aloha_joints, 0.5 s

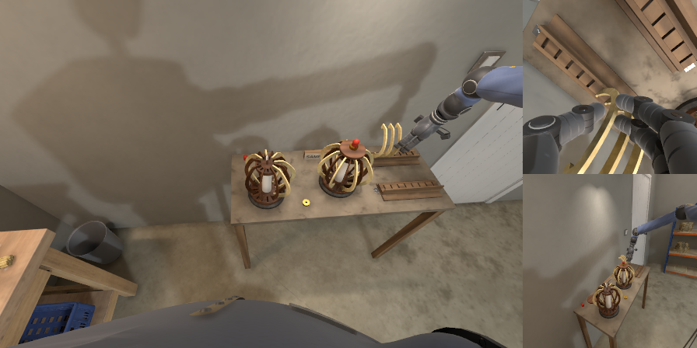R joints 97 52 -122 76 -50 13 -27, 905 -527 162, 20 16 -97, -81 59 -7, 12, tips 0 -18 176, 15 17 178, -15 17 178. Torso joints 858. Base. Head 8 53. Camera 132 1 865, 60 9 -80, 14 -99 -1
[1.685, 0.908, -2.131, 1.320, -0.868, 0.234, -0.465, 0.08, 0.000, -0.018, 0.176, 0.015, 0.017, 0.178, -0.015, 0.017, 0.178, 0.858, 0.000, 0.000, 0.000, 0.136, 0.921]

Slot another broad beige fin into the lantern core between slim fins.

[1.684, 0.908, -2.131, 1.320, -0.866, 0.233, -0.465, 0.00, 0.000, -0.011, 0.176, 0.015, 0.009, 0.178, -0.015, 0.009, 0.178, 0.858, 0.000, 0.000, 0.000, 0.137, 0.921]
